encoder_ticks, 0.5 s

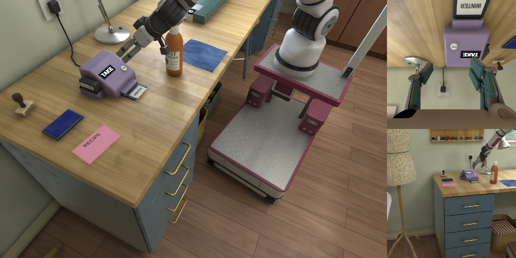R joints 20 35 -23 106 119 -18 -80, 704 -468 359, 13 -67 -73, 98 18 0, 80. Torso joints 411. Camera 1197 125 856, -53 -33 -78, -58 81 5
2272,2443,1785,3255,3398,1847,1138,80,411

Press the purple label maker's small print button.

done
